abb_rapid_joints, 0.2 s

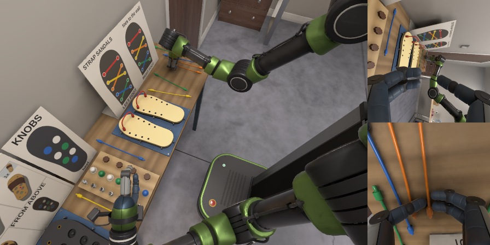R joints 6 24 78 -41 -93 -101, 619 -358 820, 5 -4 -100, 0 100 -4, 8, tips 0 -13 129, 12 12 130, -12 12 131. L joints 42 5 105 120 -98 112, 479 275 1050, 41 -87 -27, 5 -27 96, 27, tips 0 22 129, 12 -21 131, -12 -21 131. Torso joints 589. Base. Camera 303 363 1586, 16 -46 -87, -93 -37 3
T_ROB_R: MoveAbsJ [6.4,24.0,78.4,-41.5,-92.8,-100.8], vmax, fine, tool0;
T_ROB_R: g_MoveTo 8.1;
T_ROB_R: Set_thumb [0.0,-12.8,128.6];
T_ROB_R: Set_index [11.5,12.3,129.9];
T_ROB_R: Set_middle [-11.5,12.3,130.6];
T_ROB_L: MoveAbsJ [41.6,4.7,105.4,119.8,-97.9,111.8], vmax, fine, tool0;
T_ROB_L: g_MoveTo 26.7;
T_ROB_L: Set_thumb [0.0,22.5,129.4];
T_ROB_L: Set_index [11.5,-21.2,130.8];
T_ROB_L: Set_middle [-11.5,-21.4,130.6];
Set_torso [589.2];
Set_base [0.0,0.0,0.0];

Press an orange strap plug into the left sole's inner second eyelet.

T_ROB_R: MoveAbsJ [6.4,24.0,78.2,-41.3,-92.8,-100.8], vmax, fine, tool0;
T_ROB_R: g_MoveTo 0.7;
T_ROB_R: Set_thumb [0.0,-8.8,129.6];
T_ROB_R: Set_index [11.5,8.4,131.0];
T_ROB_R: Set_middle [-11.5,7.3,130.6];
T_ROB_L: MoveAbsJ [41.6,4.7,105.4,119.7,-97.9,111.8], vmax, fine, tool0;
T_ROB_L: g_MoveTo 26.9;
T_ROB_L: Set_thumb [0.0,22.7,129.3];
T_ROB_L: Set_index [11.5,-21.6,130.6];
T_ROB_L: Set_middle [-11.5,-21.5,130.5];
